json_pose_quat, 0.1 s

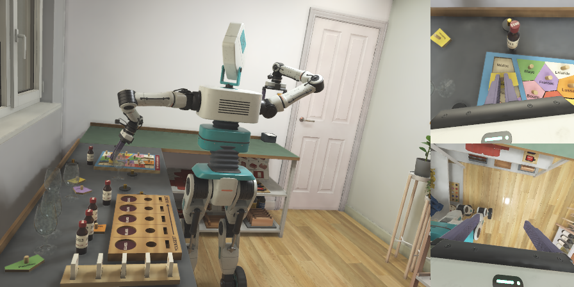R 282 -373 423, 0 0 -100, 0 -100 0, 128. L 194 595 55, -8 44 -89, 98 19 0, 11. Base. Camera -1669 540 614, 94 -27 -22, -25 -96 13
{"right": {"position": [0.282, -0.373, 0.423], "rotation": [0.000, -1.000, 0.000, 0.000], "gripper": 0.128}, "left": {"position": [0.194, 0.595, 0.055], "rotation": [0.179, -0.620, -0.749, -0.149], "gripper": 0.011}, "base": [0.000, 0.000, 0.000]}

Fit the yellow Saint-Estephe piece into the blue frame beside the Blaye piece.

{"left": {"position": [0.195, 0.590, 0.052], "rotation": [0.177, -0.618, -0.752, -0.144], "gripper": 0.000}}
